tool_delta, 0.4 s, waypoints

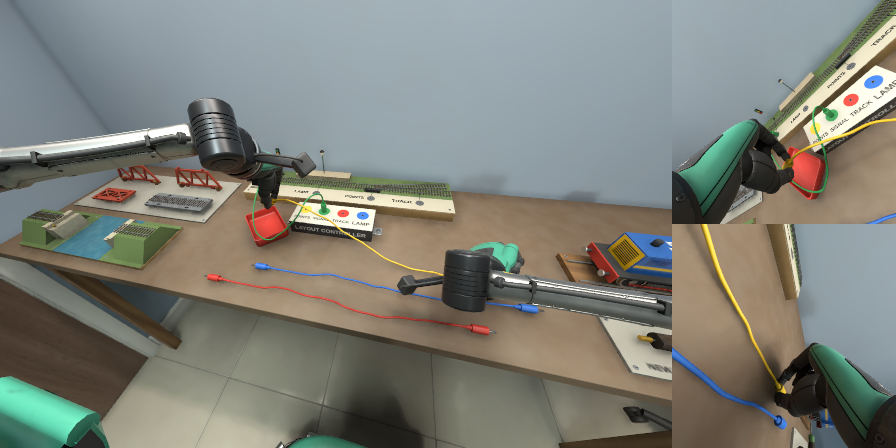R 293 404 242, 63 76 -12, 30 -10 95, 3, tips 12 33 125, 16 59 127, 6 44 74, -10 40 66, -21 39 59. L -154 285 389, -21 97 12, -17 8 -98, 2, tips 12 -34 125, 16 -57 126, 7 -45 65, -10 -43 57, -22 -41 52. Base. Head 15 31. Camera 417, -4 68 73, 100 6 0

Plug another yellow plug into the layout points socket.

R501500504500500500497t505516495i503485494m501500495r500500495l501501496 L500499500500500500498t502492498i501508498m500500499r500500500l500500500 B500500500
